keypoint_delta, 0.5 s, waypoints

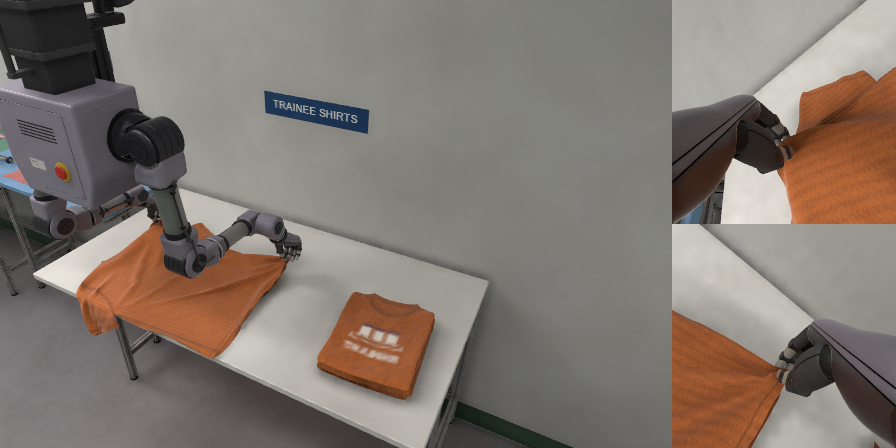R -164 1024 1390, -1 100 -3, 46 3 89, 0, tips 14 45 121, 21 58 125, 5 59 125, -11 53 122, -30 54 109. L -686 1023 1616, 0 100 1, -46 1 -89, 1, tips 16 -44 122, 22 -60 126, 5 -59 125, -11 -54 122, -30 -55 110. Base. Camera 1900, 1 53 85, 100 -2 0

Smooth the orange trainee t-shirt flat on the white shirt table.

R517454489500501503501500503t505521489i499485494m500492497r500501500l500500500 L501452510500499500496500492t503477489i499517493m500509496r500501500l500501500 B500500500
